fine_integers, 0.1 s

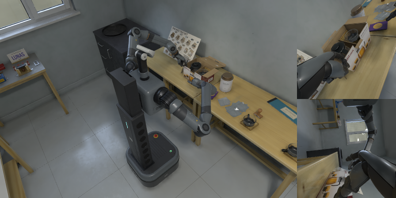R 498 -63 876, 54 60 -59, -46 80 40, 71, tips 17 -13 122, 29 106 123, 6 44 75, -13 40 67. L 559 194 885, -17 8 -98, -88 44 18, 0, tips 35 -77 95, 29 -110 121, 6 -40 65, -13 -37 59. Base. Camera -537 -999 2055, 37 62 -69, 80 -60 -11
49801,-6314,87625,-3736,22723,7371,7098,1685,-1280,12190,2904,10579,12344,560,4357,7460,-1309,4008,6667,55875,19449,88539,15859,-25814,-2341,0,3502,-7690,9454,2948,-10956,12058,560,-4015,6458,-1300,-3731,5907,0,0,0

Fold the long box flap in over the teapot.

49739,-6312,87685,-3734,22715,7370,7121,1676,-1246,12207,2865,10597,12338,560,4338,7467,-1325,4022,6644,55800,19437,88563,15829,-25846,-2351,0,3498,-7677,9466,2957,-10745,12135,560,-4025,6426,-1281,-3734,5898,-1254,2,-29
